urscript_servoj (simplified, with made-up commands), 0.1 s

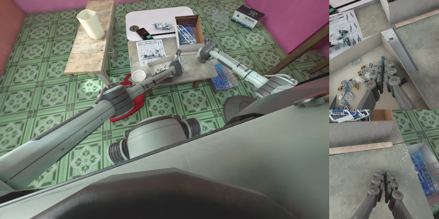R joints 19 41 -29 75 16 -56 56, 631 -460 22, 49 -32 -81, -55 -84 0, 3. L joints 44 -20 -80 37 -1 -43 67, 633 -250 24, 67 -23 -71, -33 -94 0, 4. Torso joints 26. Camera 121 -18 627, 34 -11 -93, -31 -95 0
right: servoj([0.3370, 0.7077, -0.5102, 1.3158, 0.2754, -0.9717, 0.9851])
right: rq_move(248)
left: servoj([0.7669, -0.3483, -1.3979, 0.6395, -0.0165, -0.7518, 1.1694])
left: rq_move(247)
set_torso([0.026])

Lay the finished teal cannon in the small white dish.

right: servoj([0.3162, 0.7443, -0.4976, 1.4200, 0.2880, -1.0331, 0.9893])
right: rq_move(255)
left: servoj([0.7830, -0.3022, -1.3878, 0.7574, 0.0222, -0.8256, 1.1386])
left: rq_move(255)
